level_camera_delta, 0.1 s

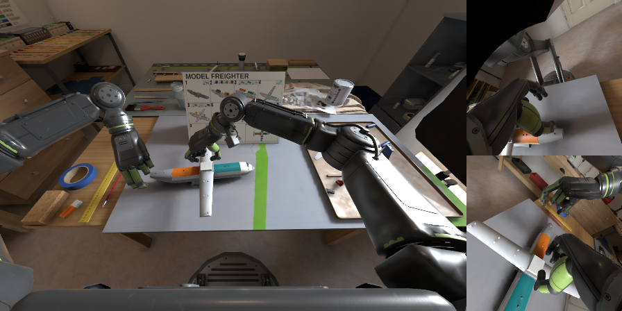R -97 424 337, 0 100 0, -99 0 -13, 21, tips 17 21 106, 17 72 108, 6 43 74, -10 40 66, -21 39 59. L -284 401 263, -1 100 -1, -43 0 90, 55, tips 15 -11 124, 23 -82 125, 6 -82 125, -10 -41 66, -22 -39 60. Base. Head 0 49. Camera 536, 0 76 65, 100 0 0

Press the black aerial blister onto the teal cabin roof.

R500500500500500500501t500500500i500499499m500500500r500500500l500500500 L500500500500500500501t500501500i500500500m500499500r500500500l501500499 B500500500
